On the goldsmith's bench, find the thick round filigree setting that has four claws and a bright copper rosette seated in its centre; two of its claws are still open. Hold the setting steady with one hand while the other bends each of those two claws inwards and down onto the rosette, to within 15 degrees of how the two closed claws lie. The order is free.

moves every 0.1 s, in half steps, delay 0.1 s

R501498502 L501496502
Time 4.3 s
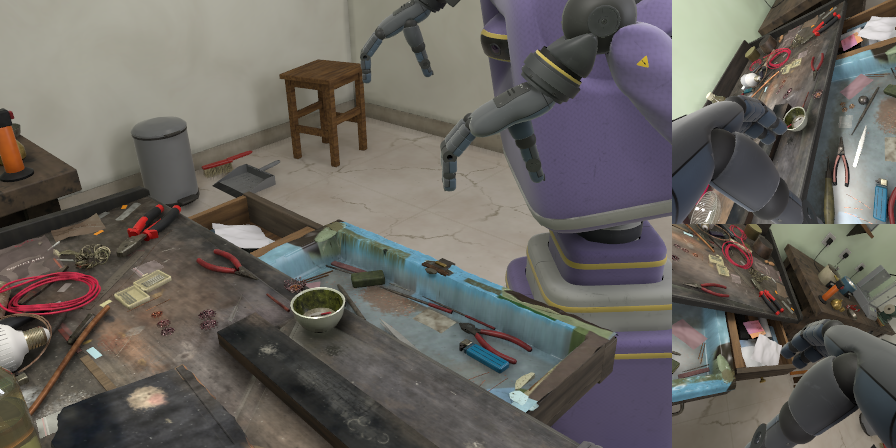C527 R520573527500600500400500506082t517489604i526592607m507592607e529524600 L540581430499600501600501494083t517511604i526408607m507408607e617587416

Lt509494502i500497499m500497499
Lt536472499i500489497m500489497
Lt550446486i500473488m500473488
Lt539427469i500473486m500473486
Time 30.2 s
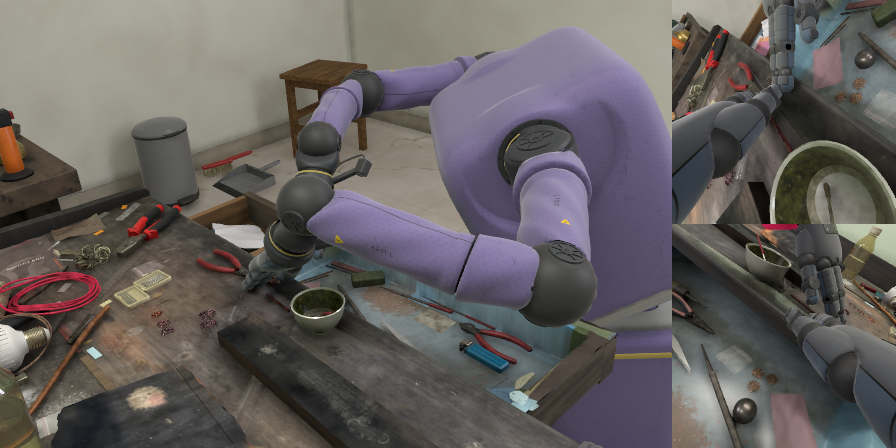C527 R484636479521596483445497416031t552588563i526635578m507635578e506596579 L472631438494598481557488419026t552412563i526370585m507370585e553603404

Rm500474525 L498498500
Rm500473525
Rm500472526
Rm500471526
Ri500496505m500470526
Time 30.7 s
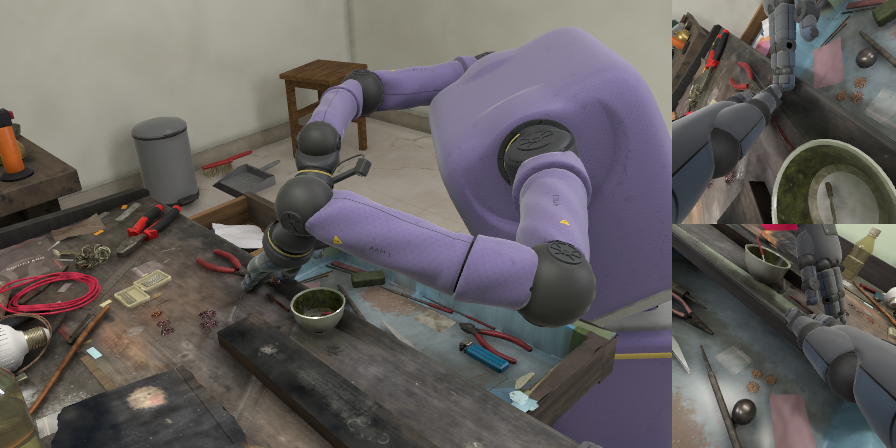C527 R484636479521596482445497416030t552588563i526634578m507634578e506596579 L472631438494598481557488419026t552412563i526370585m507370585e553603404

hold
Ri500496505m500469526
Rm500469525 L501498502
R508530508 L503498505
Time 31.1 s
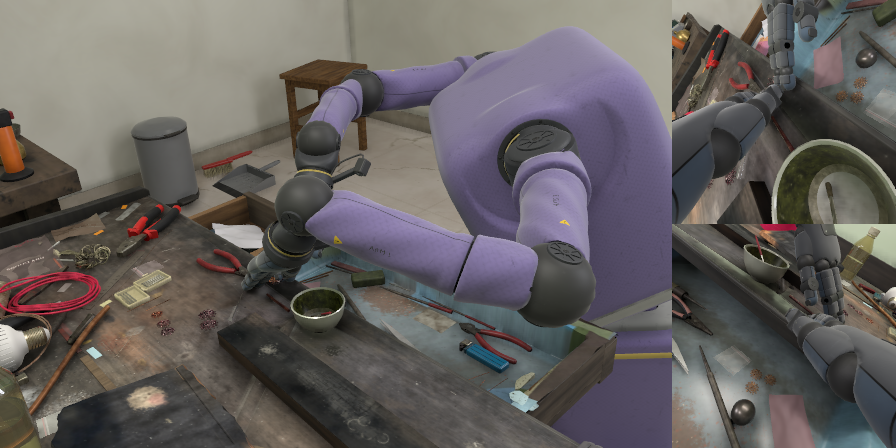C527 R484636479521596482445496417028t552588563i526633581m507633581e506596579 L472631438494598481557488419026t552412563i526370585m507370585e553603404

R506528508517500490500m500468525 L506498508500502500500
R506526508 L506498508500504500500
R506526508m500468525 L506498508i500500499
hold
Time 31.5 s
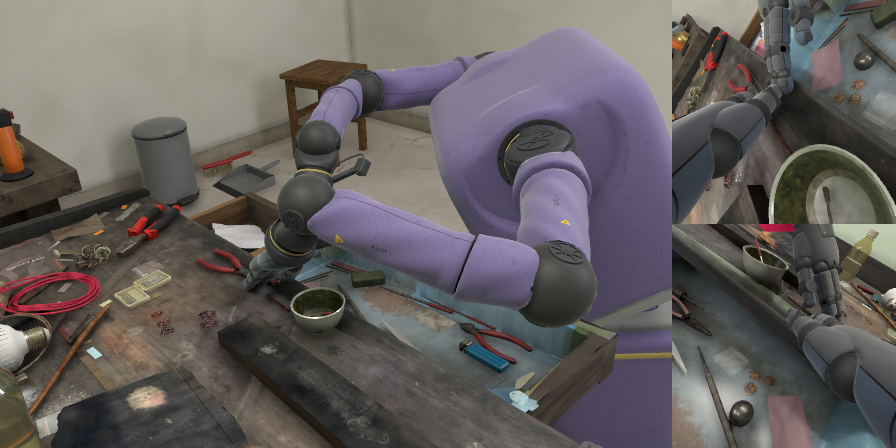C527 R484636479520596482445496417027t552588563i526631582m507631582e506596579 L472631439494598481556488418026t552412563i526370585m507370585e553603403

Rm500468524 L505500505
Rm500468524
Li500499499
hold
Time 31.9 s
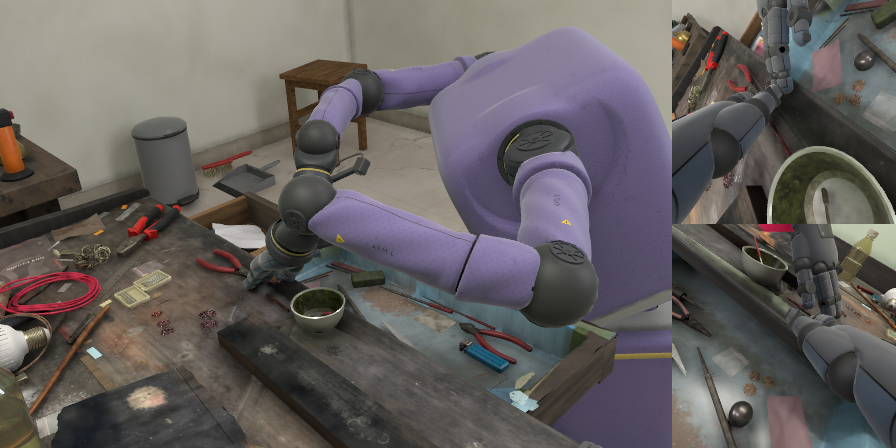C527 R484635479520596482445496417026t552588563i526630583m507630583e506596579 L473631439494598481557488419026t552412563i526370585m507370585e553603403

R506530508m500469524
R503528505517502488500 L506500508500506500500i500499498
R501526504m500470523
hold
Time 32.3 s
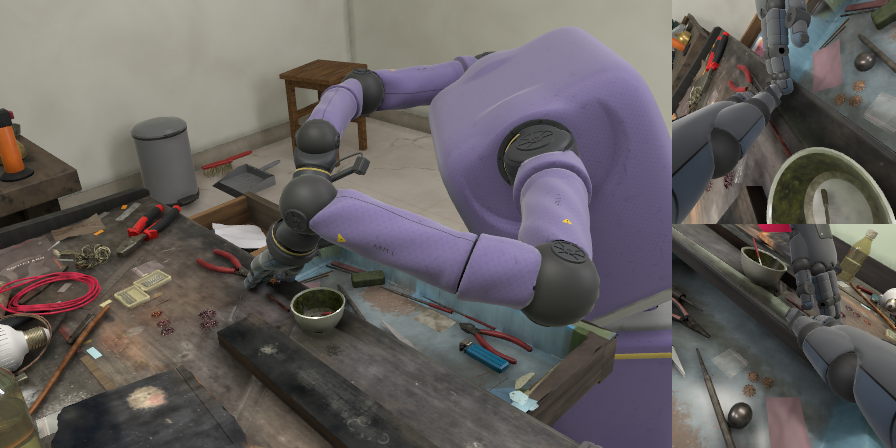C527 R483635478520596482445496417025t552588563i526629586m507629586e506596578 L473631439493598481557488419026t552412563i526370585m507370585e554603403

hold
Rm500472521 L506500508499508498500i500500499
hold
Rm500473521 L504502507i500500501
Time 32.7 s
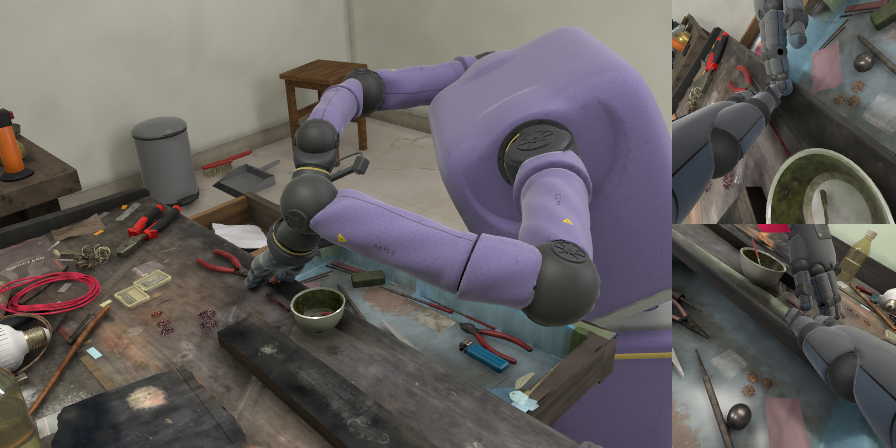C527 R483635478520596482445496417024t552588563i526628586m507628586e506596578 L473631439494598481557488419026t552412563i526370584m507370584e554603403

Rm500473520 Li500499499
R502528507517502490500m500474520 L509504506
L511504507i500500499
Li500501500
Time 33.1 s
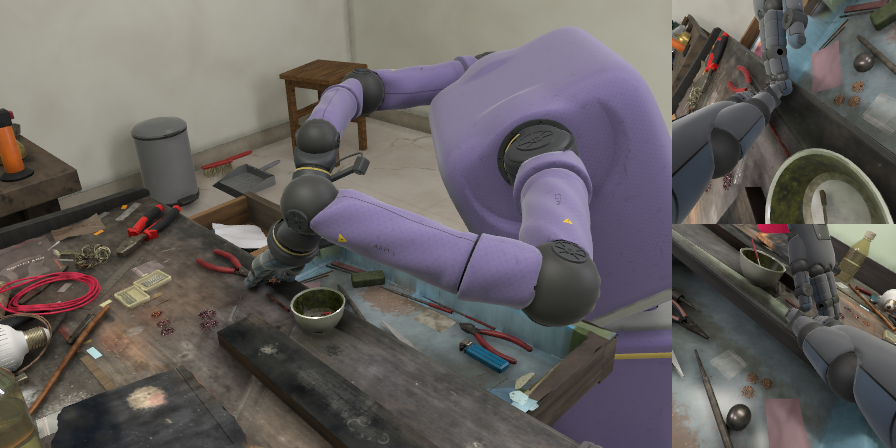C527 R483635478519596481444495417024t552588563i526628587m507628587e506596578 L473631439493598482557489419027t552412563i526369583m507369583e554603403

R502528509517502488500m500475519 Li500501501
Rm500476519
hold
L507504506
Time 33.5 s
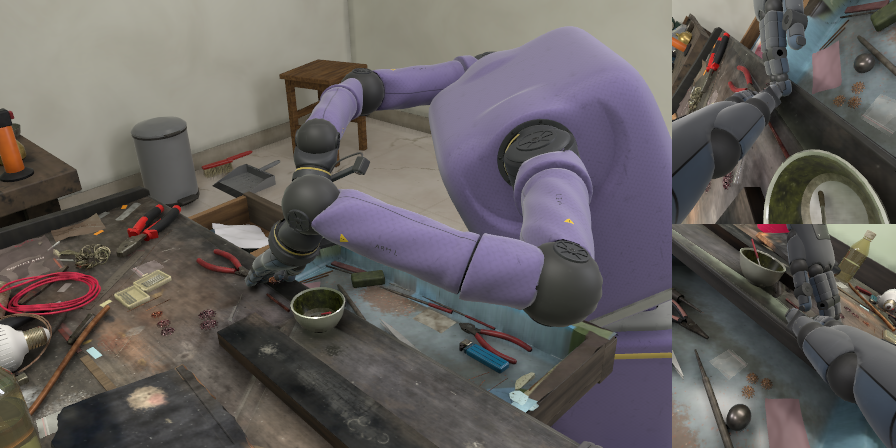C527 R483635478520596482444495417024t552588563i526628586m507628586e506596578 L473631439493598482558489419027t552412563i526369583m507369583e554602403

Rm500477519 Li500502502
Rm500477518
Li500502503
R504528507m500477518 L505504503
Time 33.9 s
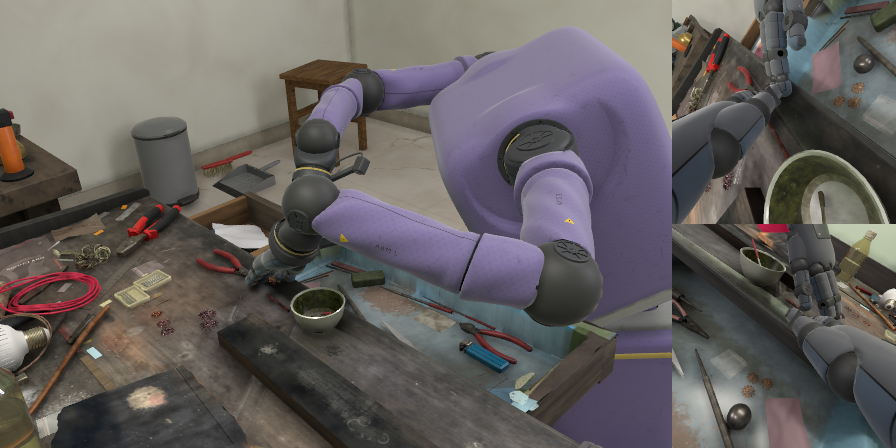C527 R483635478520596482445496417024t552588563i526629586m507629586e506596578 L473631439493598482557489419027t552412563i526369583m507369583e554602403

R508530508m500478518 L502500500499504498500
R510530509m500478518 L500498500498500500500i500503504
L500498500
L500498498
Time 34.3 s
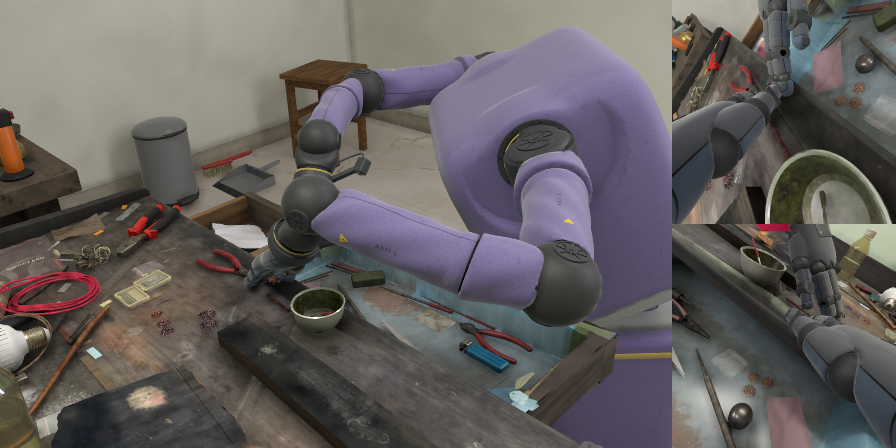C527 R484635478520596482444496417026t552588563i526630584m507630584e506596578 L473631439493598482558489419026t552412563i526370585m507370585e554602403

R508528508515500489500 L500498500
hold
hold
hold
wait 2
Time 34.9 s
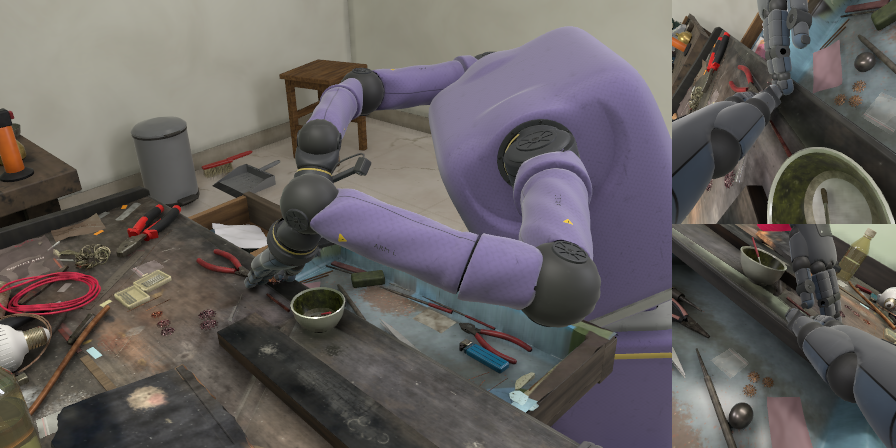C527 R484635478520596482444496417026t552588563i526630584m507630584e506596578 L473630439493598481557489419026t552412563i526371585m507371585e554603403

L501500502
hold
Li500501501
L502500500
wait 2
R506528508
R507528506 L503498503
Rm500476520 L505500505
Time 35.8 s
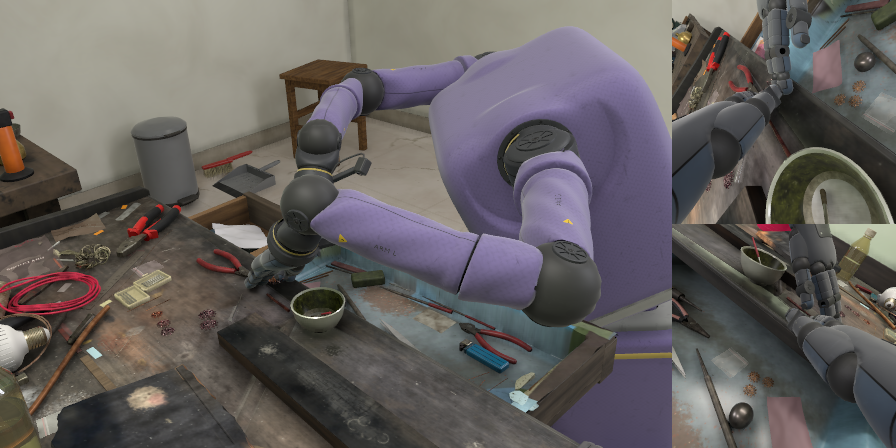C527 R484635478520596482444496417026t552588563i526630584m507630584e506596578 L473631439493598482557489419025t552412563i526371585m507371585e554603403

R505528505 L505502505498504500500
L505502503
R505528505517500488500 Li500500501
Li500500501
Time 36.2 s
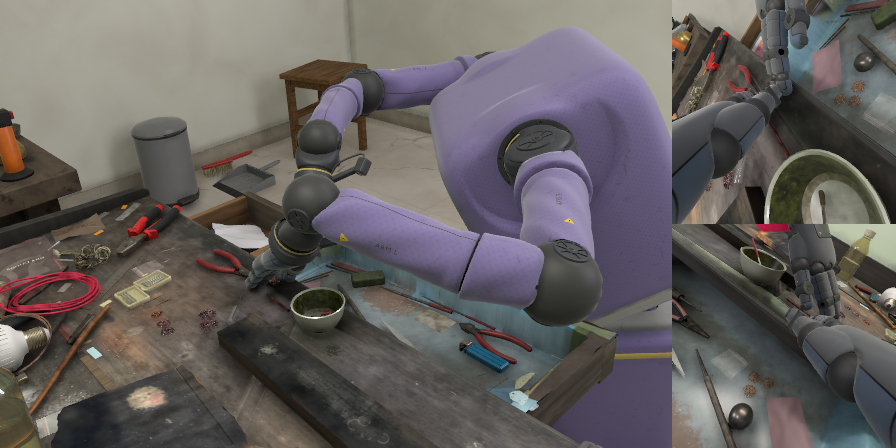C527 R484635478519596481444495417025t552588563i526630585m507630585e506596578 L473631439493598481558488419025t552412563i526371585m507371585e554602403

Li500500501
hold
R504530507 L505502505i500500499
R502530509515502489500m500477520 L506502508499506498500
L508502508
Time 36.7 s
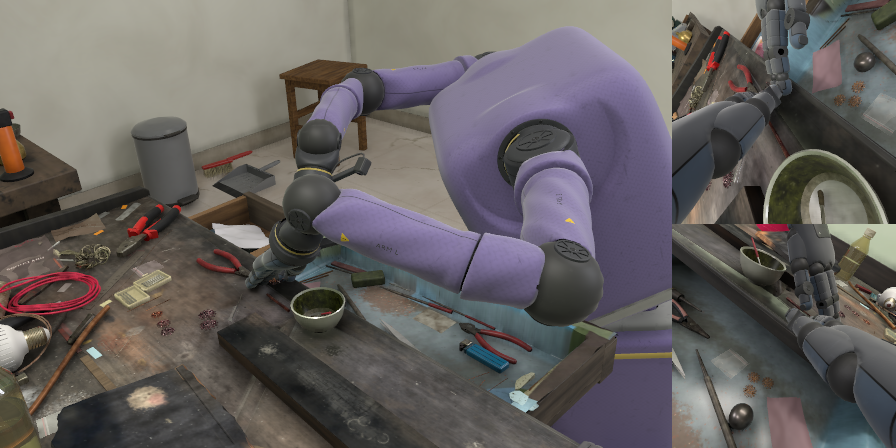C527 R484635478520596482444496417025t552588563i526630585m507630585e506596578 L473631439493598481558489419026t552412563i526370585m507370585e554602403

R502528509 L508502508
hold
Rm500477519 L504500507
Li500499499
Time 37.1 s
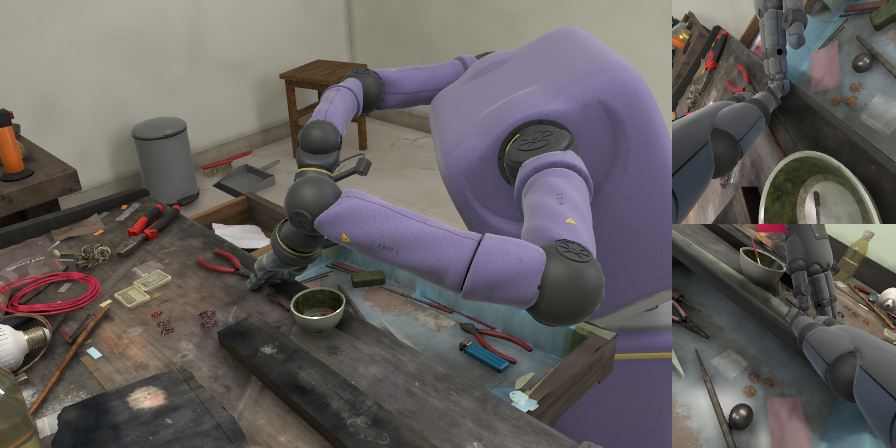C527 R484635478519596481443495418025t552588563i526630585m507630585e506596579 L474631439494598481558488420026t552412563i526370585m507370585e555602403

hold
R502528507 Li500499498
Rm500478519 L506502510
R501528504 L508502510499508498500
Rm500478518 L508504510499510498500
Rm500479518 L509504513
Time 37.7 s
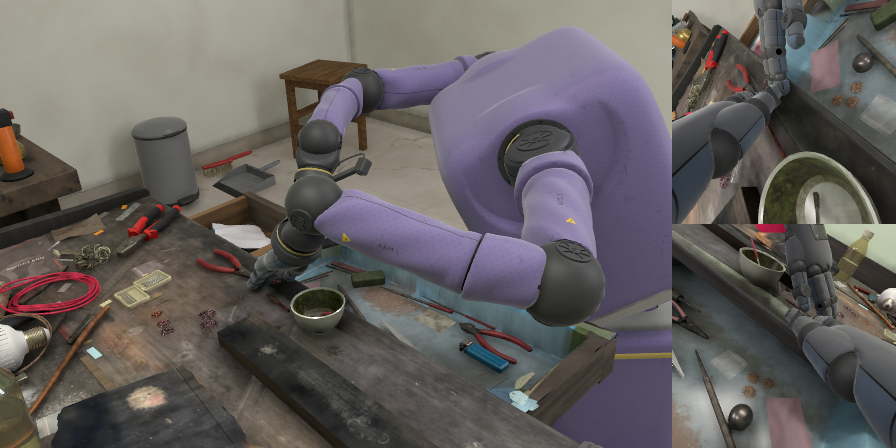C527 R484635478519596481443495418025t552588563i526629586m507629586e506596579 L474631439494598481559488420025t552412563i526371585m507371585e555602403

Li500499499
Rm500480517
hold
Li500499498
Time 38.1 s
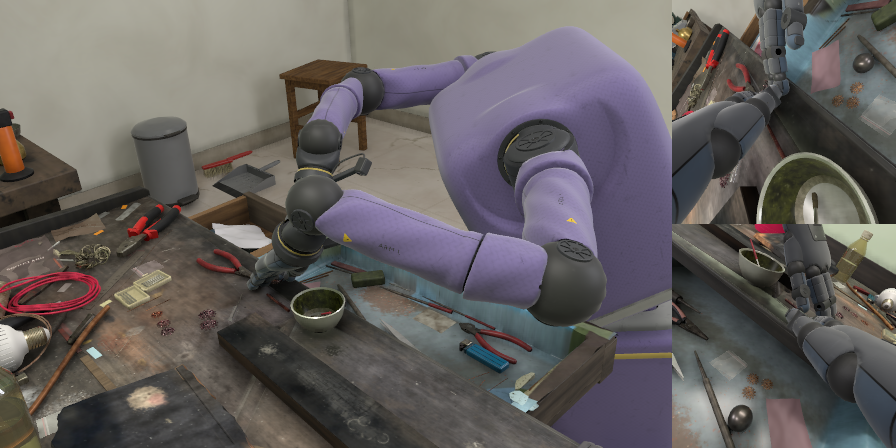C527 R484635478519596480443494418024t552588563i526629586m507629586e506596579 L474631439494598481559488420025t552412563i526371585m507371585e555602403

Rm500481516 Li500498498
R504530507 L504500507496508499500
R510534509 L500498502498504500500
R510532509517500490500m500481516 L496496499498502501500
hold
R506528508m500479519 L500494500i500499498
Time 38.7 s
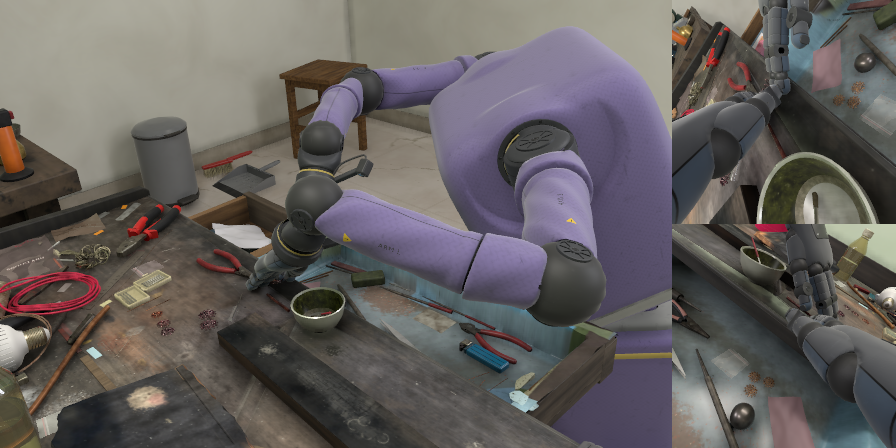C527 R484636478519596481443495418027t552588563i526631583m507631583e506596579 L474631439494598481560488421026t552412563i526370585m507370585e555602403

L500496500500502500500
Rm500478520
Li500499499
Rm500477520
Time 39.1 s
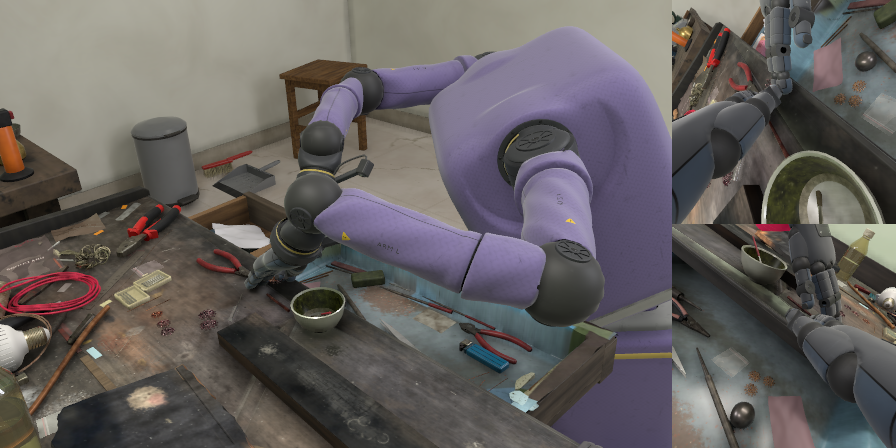C527 R484636478519596481443495418027t552588563i526631582m507631582e506596579 L473631439494598481560488421026t552412563i526370584m507370584e555602403

Rm500477521 L503498503
R505528505515502487500m500476521 L503500505500502500500
L505500505
R503528505m500476521 L505502505499504498500
Rm500475521
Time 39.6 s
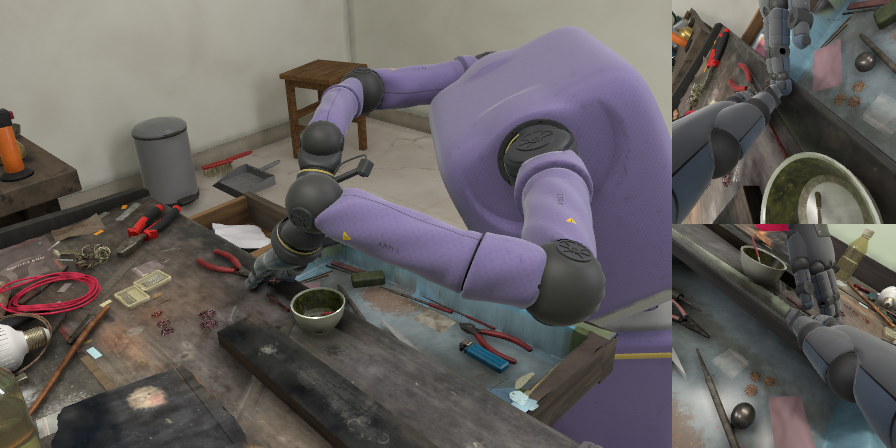C527 R484636478519596481443495418027t552588563i526631583m507631583e506595579 L474631439494598481560488421026t552412563i526370585m507370585e555602403

Rm500475521 L505500505i500499499
hold
hold
Rm500475521 L504502507
R502528507515502489500 L506504508498506500500
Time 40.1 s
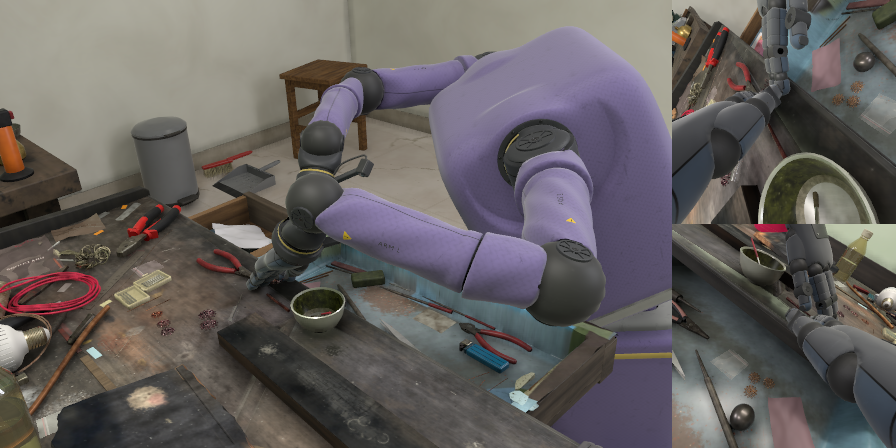C527 R484636478519596480443494418026t552588563i526630584m507630584e506595579 L474631439494598480560487421026t552412563i526371585m507371585e555602403

L506504510499508498500i500499498
R501528506 L508504510
hold
Li500499499
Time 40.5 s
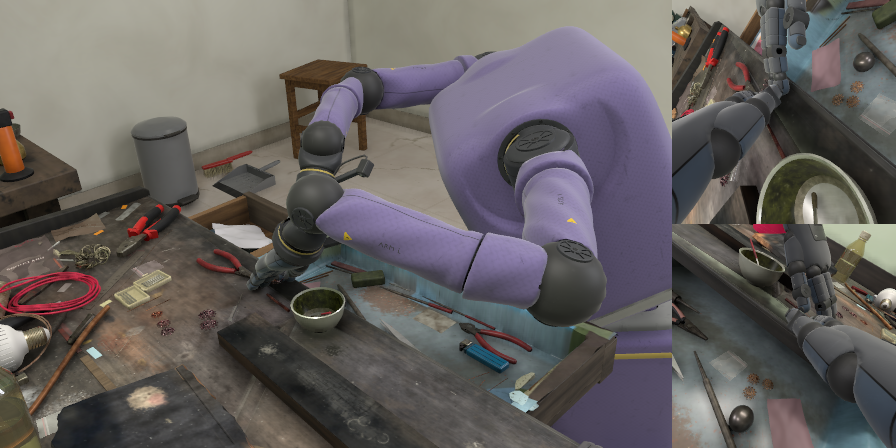C527 R484635478518596479442493419025t552588563i526629585m507629585e506595579 L474631439494598480560488421026t552412563i526371585m507371585e555602403

hold
hold
Rm500477519 Li500499499
R502528507 L507502512
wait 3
R503528505m500478519 L509504513
Li500498498
L509504513497510497500
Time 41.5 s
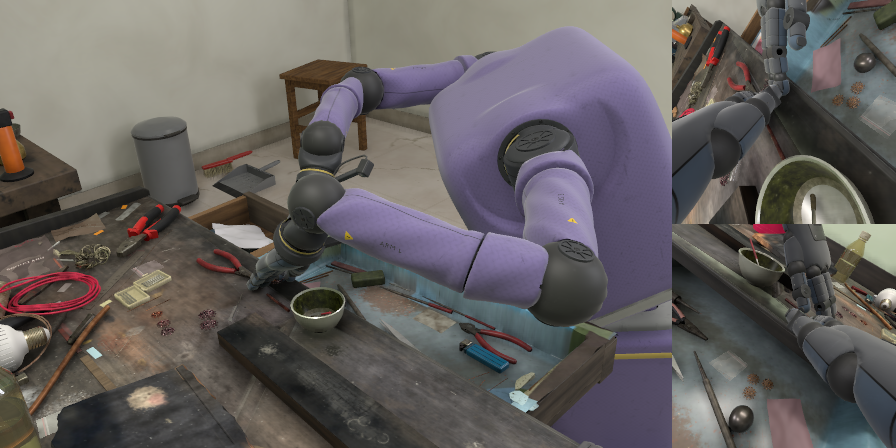C527 R484635478518596479442493419025t552588563i526629586m507629586e506595579 L474631440494598480561488422025t552412563i526371585m507371585e556602403

R503530505m500478518 L509504513497510497500
Rm500479518
hold
hold
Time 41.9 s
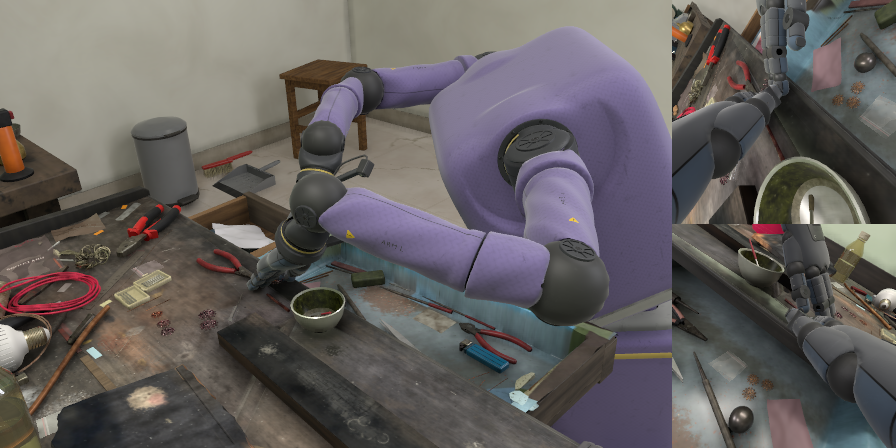C527 R484635478518596479442493419025t552588563i526629586m507629586e506595579 L475631440495598480562487423026t552412563i526370585m507370585e556602403

R506532508m500480517 L502502507498506500500
R508532510515502489500 L498500501500502500500i500498498
R508532508 L498498500498502500500
hold
L500496502498502501500i500499498
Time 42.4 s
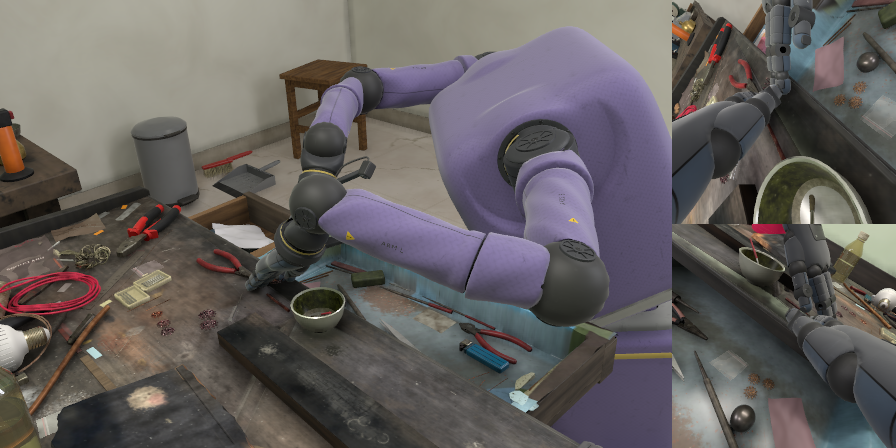C527 R484636478517596479442493419026t552588563i526630584m507630584e506595580 L474631439495598480563488423026t552412563i526370584m507370584e556602403

hold
hold
Rm500477520
hold
hold
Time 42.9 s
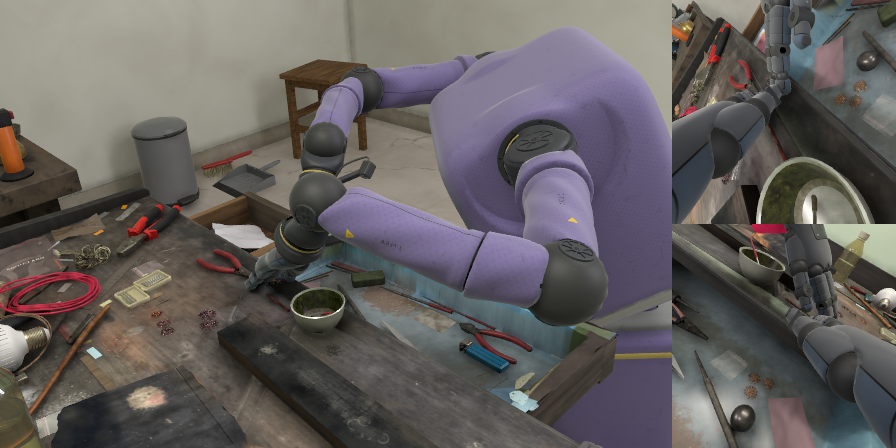C527 R484636478517596479442493419026t552588563i526631584m507631584e506595580 L474631440494598479562488423026t552412563i526370584m507370584e556602403

Li500499498
hold
Rm500476520
Li500499499
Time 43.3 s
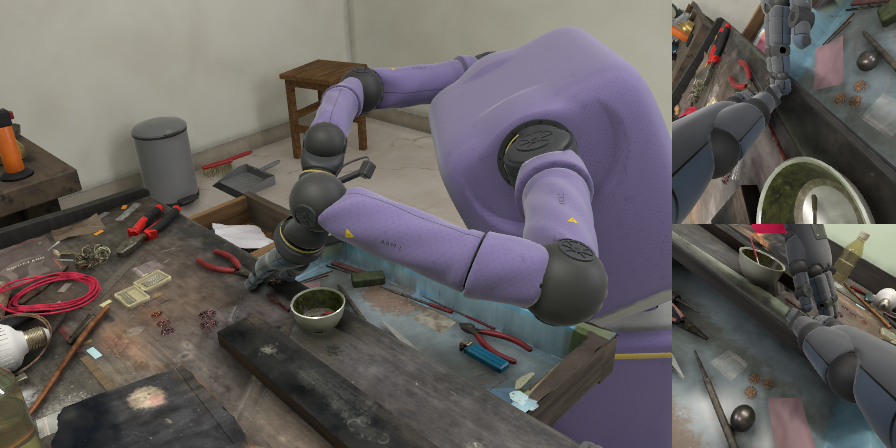C527 R484636478517596479442493419026t552588563i526631584m507631584e506595580 L474631440494598479562487423026t552412563i526370584m507370584e555602403

R506530508 L500498498i500500499
R507532506 L499498498
L499494498
Rm500475521 L496488499500502500500i500500501
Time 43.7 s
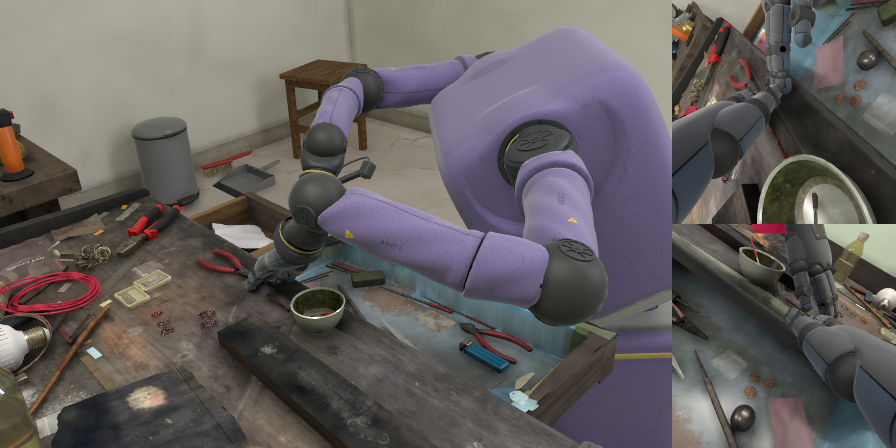C527 R484636478517596479442492419026t552588563i526631583m507631583e506595580 L474631439494598479562487423026t552412563i526370584m507370584e555602403

L493480496502508499500
L489474495503512497500
Rm500474521 L484464498
R506530508 L480458499500504500500
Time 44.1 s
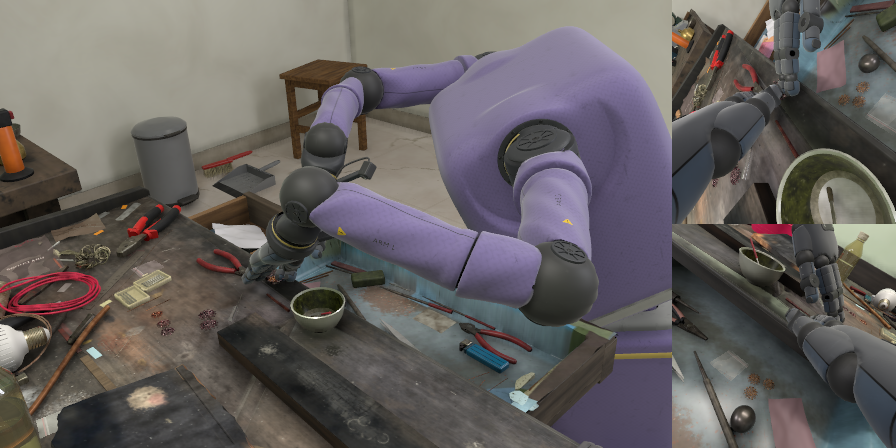C527 R484636478517596478441492419026t552588563i526631583m507631583e506595579 L472628438494598481558488420026t552412563i526370585m507370585e552603404

L475458500
Rm500474522 L475464500
L485480501
Rm500473522
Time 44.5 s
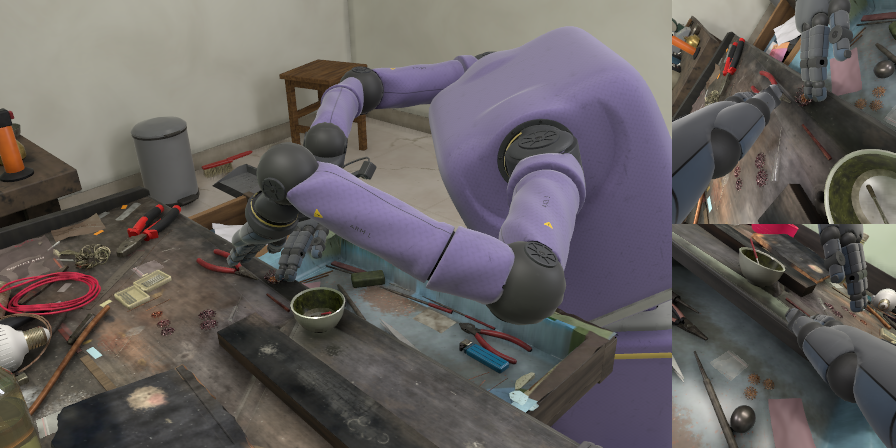C527 R484636478517596478442492419026t552588563i526630584m507630584e506595580 L467619438494598481557488418026t552412563i526370585m507370585e544603406

hold
hold
hold
Rm500472523
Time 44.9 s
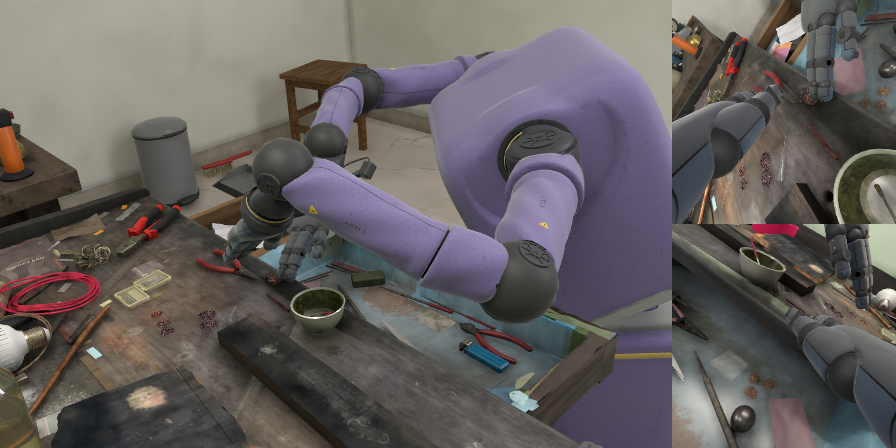C527 R485636478517596479442492419027t552588563i526631583m507631583e506595579 L467619438494598481557488419026t552412563i526370585m507370585e544603406

hold
Rm500471523
hold
hold
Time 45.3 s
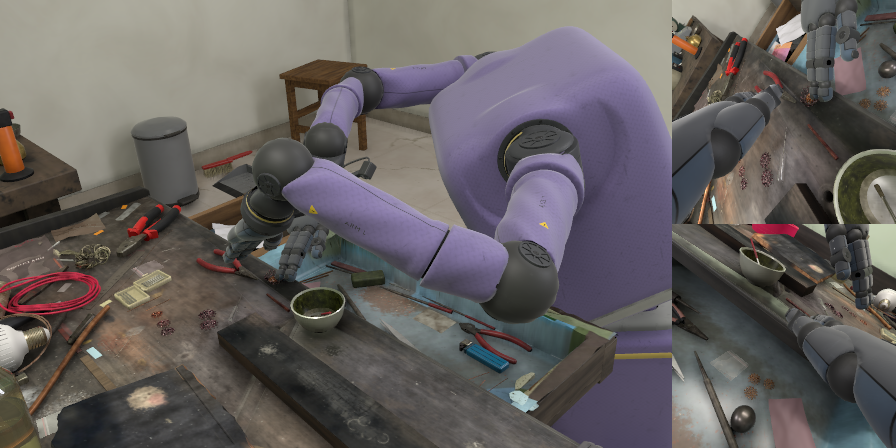C527 R485636478517596479442492419027t552588563i526631583m507631583e506595579 L467619438494598481557488419026t552412563i526370585m507370585e544603406

hold
hold
hold
Rm500470523
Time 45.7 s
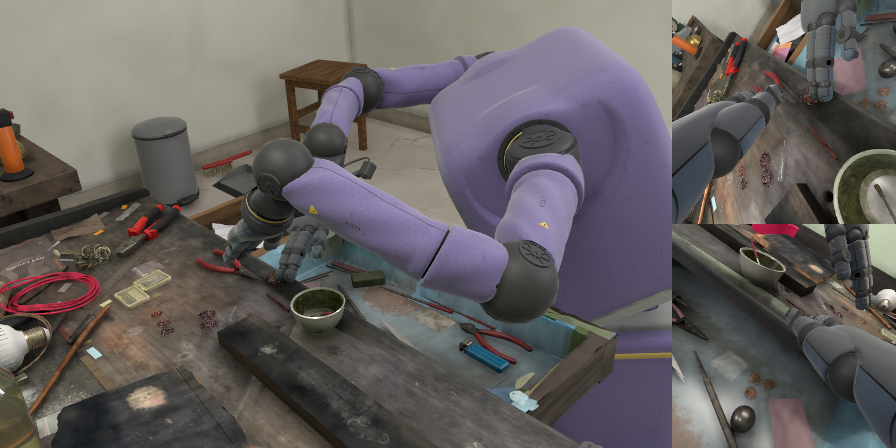C527 R485636478517596479442492419026t552588563i526631583m507631583e506595579 L467619438494598481557488419026t552412563i526370585m507370585e544603406

hold
hold
L500498502
Rm500471523
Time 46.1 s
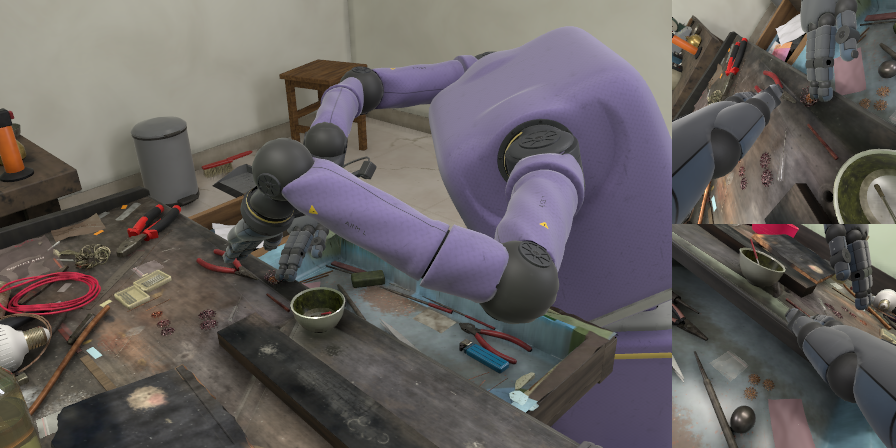C527 R484636478517596478442492419026t552588563i526630584m507630584e506595579 L467619438494598481557488419026t552412563i526370585m507370585e544603406

hold
hold
hold
hold
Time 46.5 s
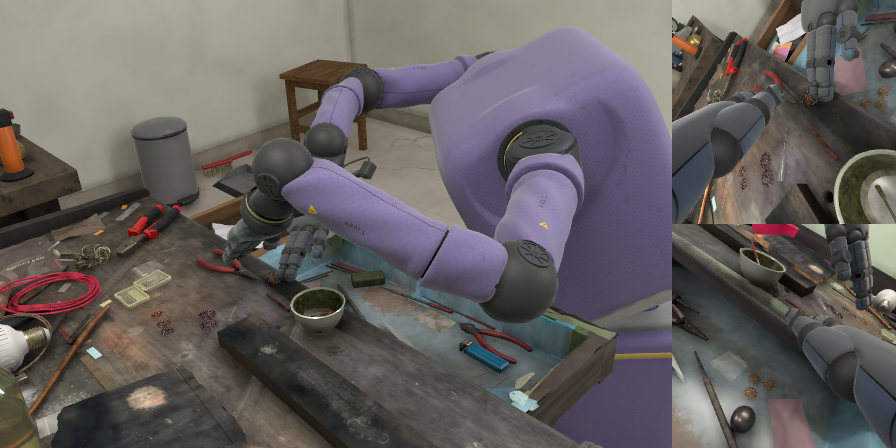C527 R485636478517596478442492419026t552588563i526630584m507630584e506595580 L467619438494598481557488419026t552412563i526370585m507370585e543603407

hold
hold
hold
L502500500
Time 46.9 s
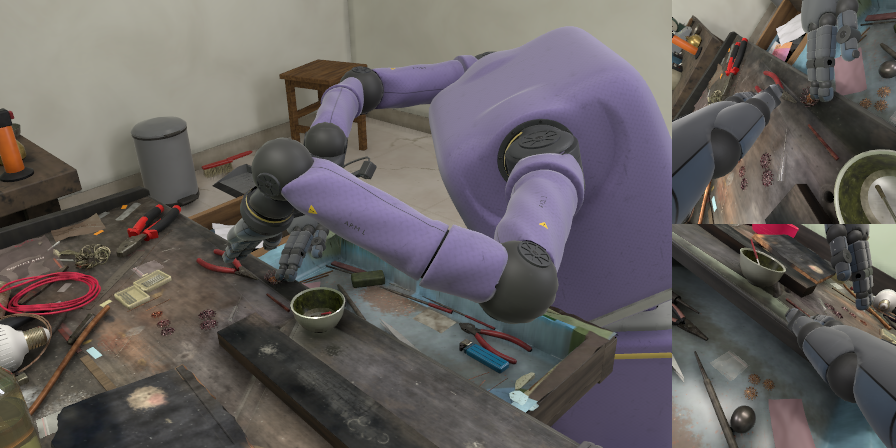C527 R485636478517596478442492419026t552588563i526631584m507631584e506595580 L467619438494598481557488419026t552412563i526370585m507370585e543603407

R504532507 L510510500
L518524500
L522538501
L522546503
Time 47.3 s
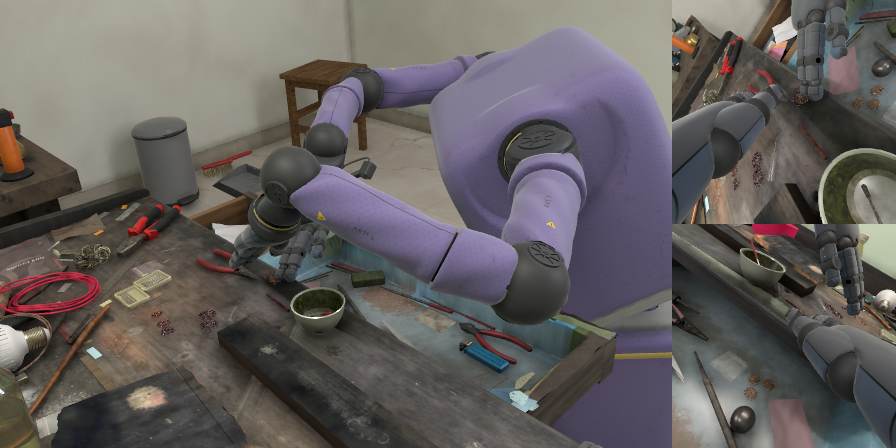C527 R485636478517596478442492419026t552588563i526630584m507630584e506595579 L469622438494598481557488419026t552412563i526370585m507370585e546603405

R504530507 L519540505
L513526505
L505512503
Rm500471523
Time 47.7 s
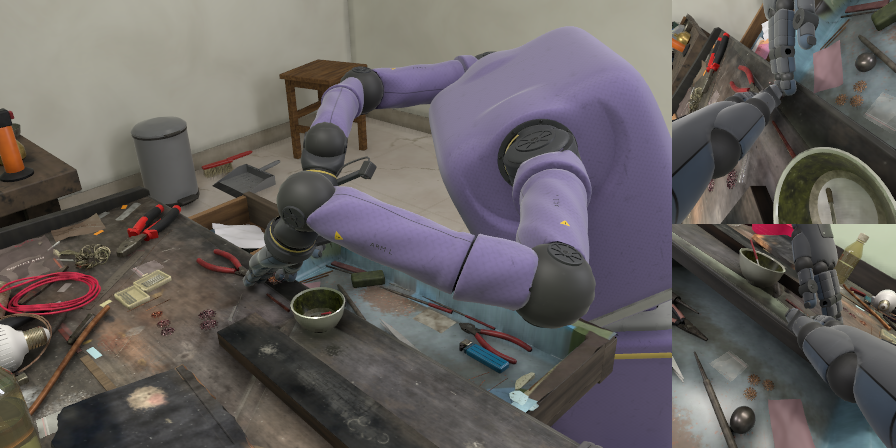C527 R484636478517596478442492419026t552588563i526630584m507630584e506595579 L472630439494598481557488419026t552412563i526370585m507370585e553603404

hold
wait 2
L503498503
R504530507m500470523 L505498503
R502530507 L507498504
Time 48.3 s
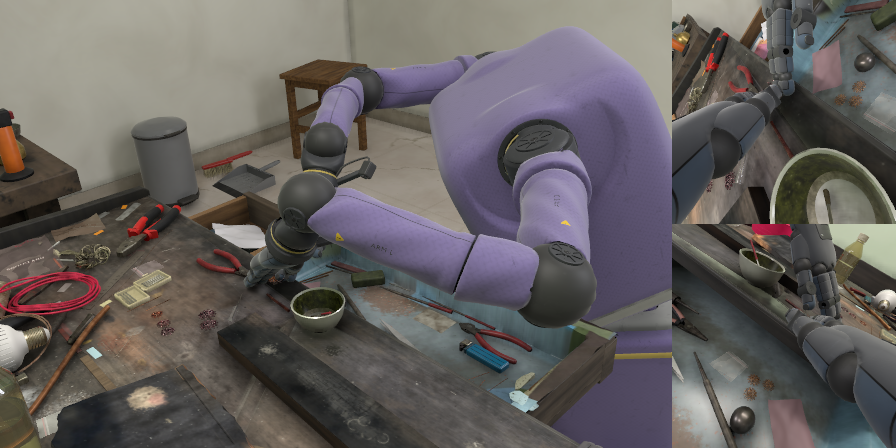C527 R484636478517596478442492419026t552588563i526630584m507630584e506595579 L473630439494598481557488419026t552412563i526370585m507370585e553603403

L507500506500502498500i500500499
R502530507 L507502506500504498500
R501530506 L507502506
Rm500471522
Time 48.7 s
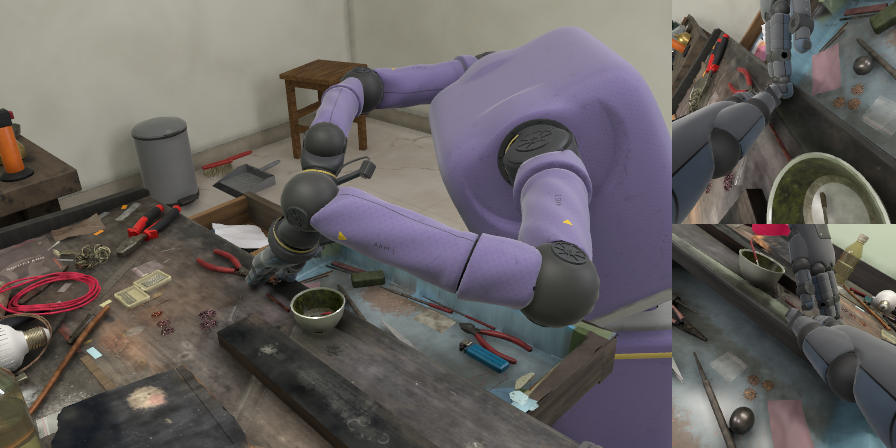C527 R484636478517596478442492419025t552588563i526629585m507629585e506595579 L473630440494598482557488419027t552412563i526369584m507369584e553603403

hold
Li500501501
Rm500472521
hold
R504530509 L499502496i500502502
R506532510515502487500m500473521 L495500495
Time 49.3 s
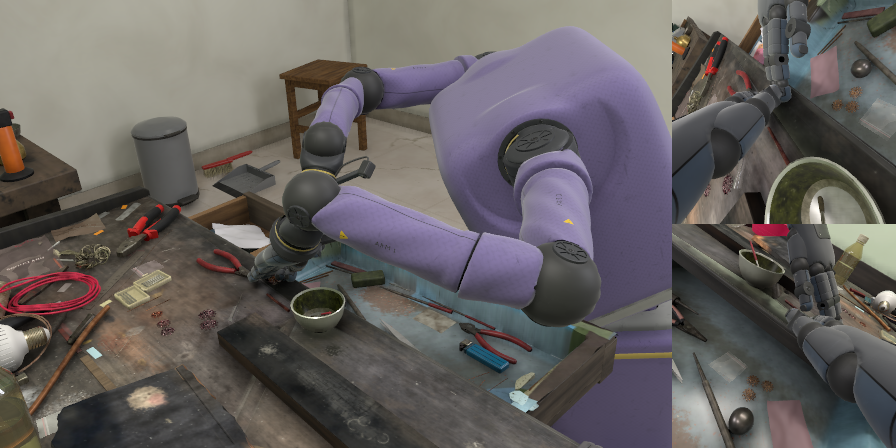C527 R484636477517596478442492419025t552588563i526629586m507629586e506595579 L474630440494598482556489418028t552412563i526368582m507368582e554603403

R508532510 L494502492i500503503
Rm500473521 L496504493i500503504
R504528507 L503504497498502500500i500503503
L508502502498504500500i500503503
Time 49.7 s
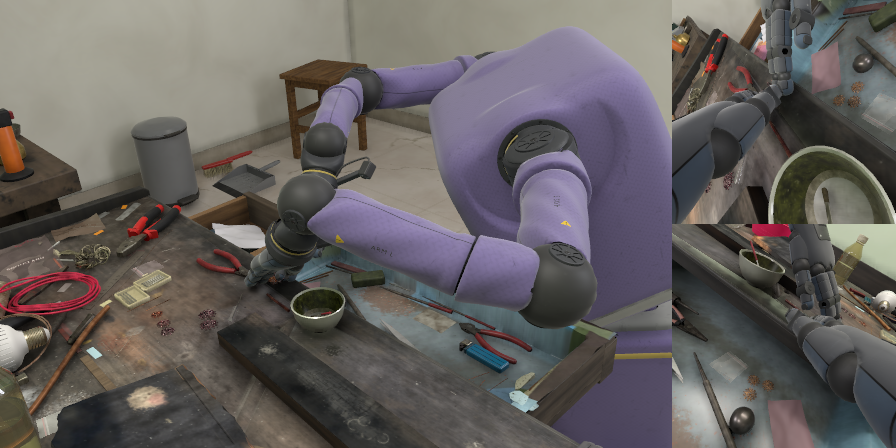C527 R484636478517596478442491419025t552588563i526630585m507630585e505595580 L473631439494598482556488418026t552412563i526370584m507370584e553603403

Li500502502
Rm500473521 Li500502502
Li500502503
L503500505
Li500502502
R504530509 L499498504500502500500i500501501
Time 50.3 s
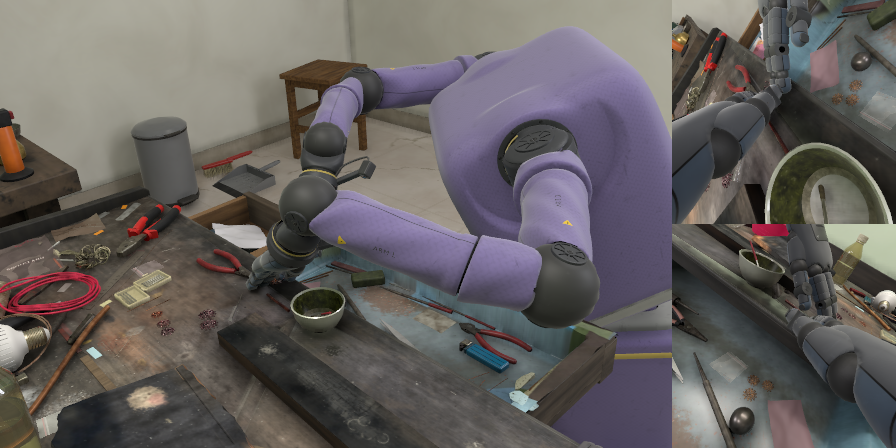C527 R484636478517596478442492419025t552588563i526629585m507629585e506595580 L473631439494598481556488418025t552412563i526371586m507371586e554603403

L497494503
L497494503500502500500
L497494503
hold
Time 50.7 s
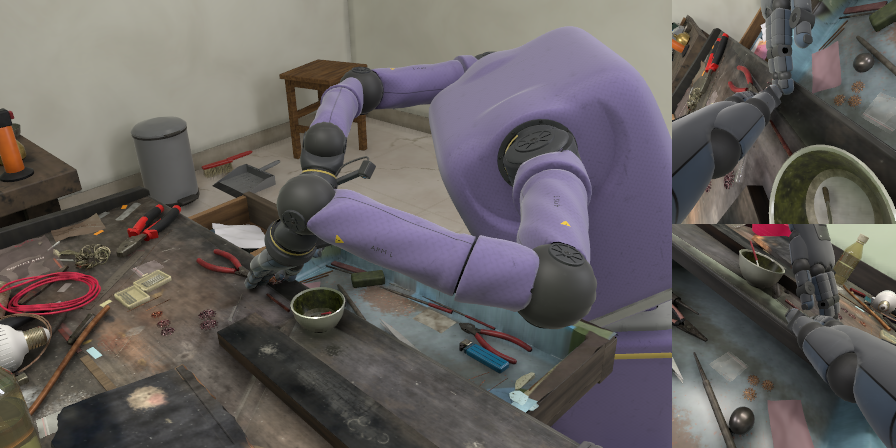C527 R484636478517596478442492419025t552588563i526629585m507629585e505595580 L472630439494598482556488418025t552412563i526371586m507371586e553603404

R506530510m500474520
hold
Li500499499
hold
R504530507
L501500502
Rm500473521 L503500503
hold
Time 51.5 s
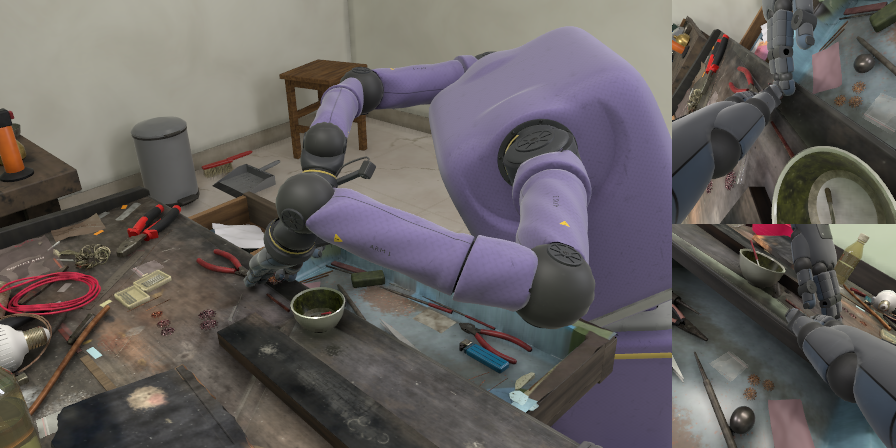C527 R484636478517596478442492419026t552588563i526630584m507630584e506596580 L472630439494598482556488418026t552412563i526371585m507371585e553603404

R502530507 L503500503
Rm500473521 L505500503
R502528507m500473521 L505502503498502500500
L503502503498504500500
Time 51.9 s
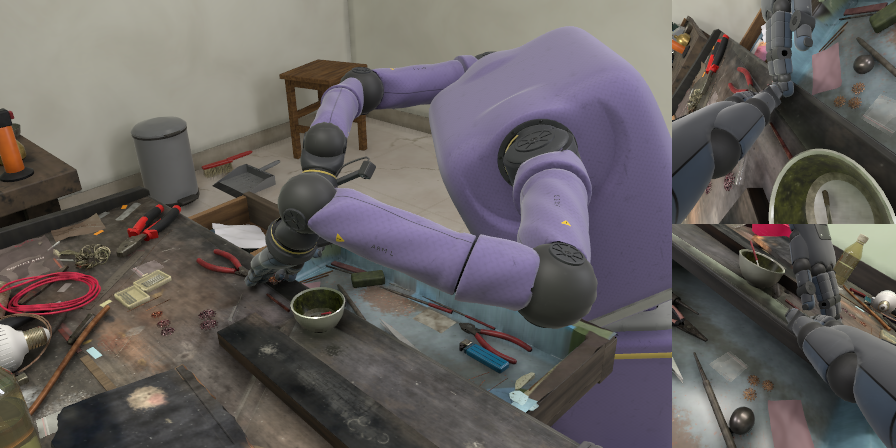C527 R484636478517596478442491419025t552588563i526630585m507630585e506596580 L473630439494598482556488418026t552412563i526370584m507370584e553603403

hold
hold
R502530509 L505504503
R500530508517502488500 L507504504499504498500
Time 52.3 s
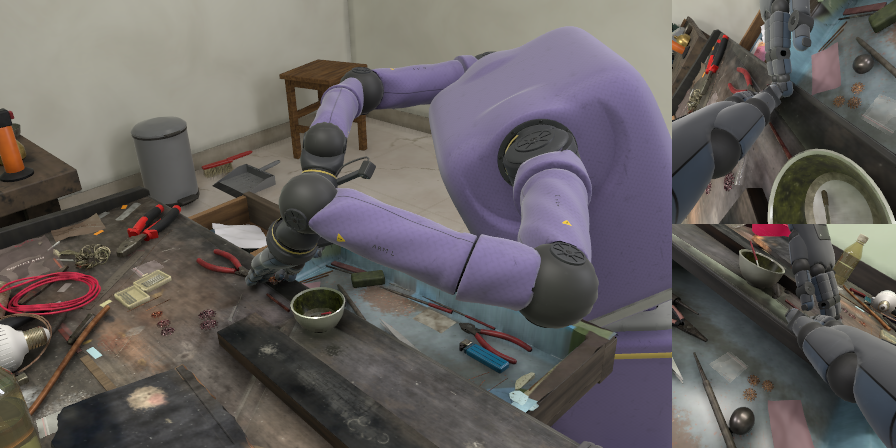C527 R484636478517596478442491419025t552588563i526629585m507629585e506596580 L473630439493598482556489418027t552412563i526370584m507370584e553603403

L509506504497506497500
L509508504497508497500
Rm500474521
Li500503504
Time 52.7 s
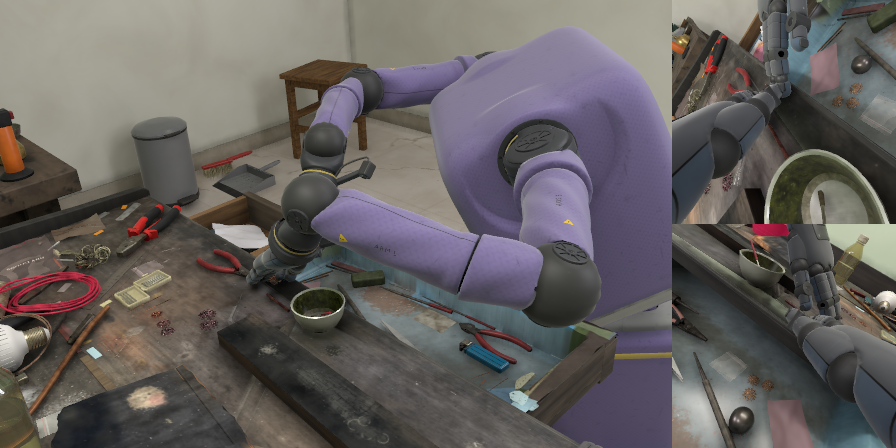C527 R484636478517596478442491419025t552588563i526629585m507629585e506596579 L474631440493598482556489418028t552412563i526368582m507368582e554603403

hold
L505506503i500504505
Li500504506
L505506503i500505506
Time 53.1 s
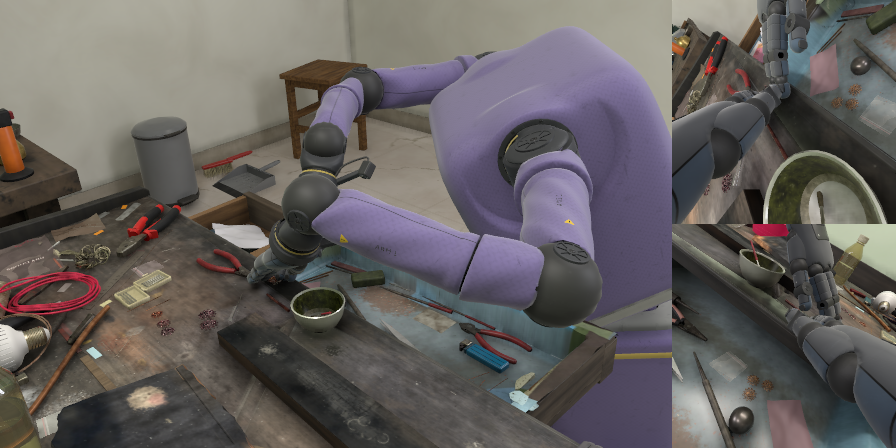C527 R484636478517596478442491419025t552588563i526629585m507629585e506596579 L474631440493598482556489418028t552412563i526368582m507368582e554603403

Li500505507
Rm500475521
Li500506507
Li500505506
